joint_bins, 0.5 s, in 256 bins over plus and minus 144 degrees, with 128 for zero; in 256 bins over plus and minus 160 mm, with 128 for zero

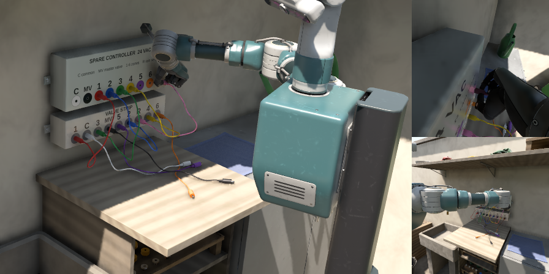R joints 88 60 -89 77 43 -92 135, 626 -514 211, 45 -16 -88, -32 -95 0, 0, tips 16 37 105, 18 59 108, 7 46 63, -10 44 56, -22 42 50. Torso joints 729. Base. Camera -256 1250 864, 35 -86 -38, -91 -41 9

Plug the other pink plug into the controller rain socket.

128 127 128 127 128 129 127 0 128 128 128 128 128 128 128 128 128 128 128 128 128 128 128 128 128 128 128
